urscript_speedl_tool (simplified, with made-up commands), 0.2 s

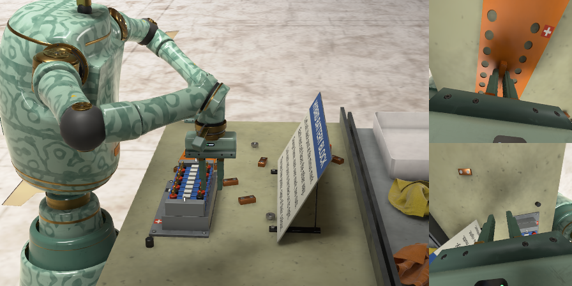R -18 661 1374, 0 100 1, -100 0 6, 26. L -57 856 2104, -1 100 -1, 98 1 -19, 11. Base. Camera 875, -1 38 93, 100 2 0

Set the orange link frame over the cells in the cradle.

right: speedl(in_tool([0.000, 0.000, 0.000, 0.00, 0.00, 0.00]), a=5)
right: rq_move(196)
left: speedl(in_tool([-0.058, 0.008, -0.106, 0.01, 0.00, 0.40]), a=5)
left: rq_move(255)
set_base([0.000, 0.000, 0.00])
